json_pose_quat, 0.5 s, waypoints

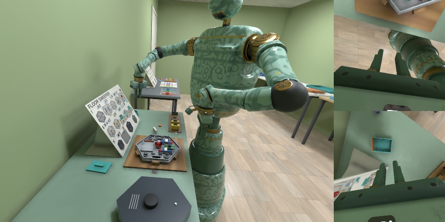R 392 -391 166, 3 -11 -99, -98 -21 -1, 19. L 251 177 123, 0 0 -100, -50 -87 0, 32. Base. Camera 732 660 512, -46 -80 -38, -88 47 6
{"right": {"position": [0.392, -0.391, 0.166], "rotation": [0.033, 0.777, -0.627, 0.048], "gripper": 0.019}, "left": {"position": [0.251, 0.177, 0.123], "rotation": [0.001, -0.966, 0.258, 0.002], "gripper": 0.032}, "base": [0.000, 0.000, 0.000]}

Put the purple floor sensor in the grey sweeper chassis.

{"right": {"position": [0.394, -0.388, 0.167], "rotation": [0.034, 0.777, -0.627, 0.049]}, "left": {"position": [0.252, 0.179, 0.122], "rotation": [0.000, -0.964, 0.265, 0.004]}, "base": [-0.001, -0.006, -0.014]}
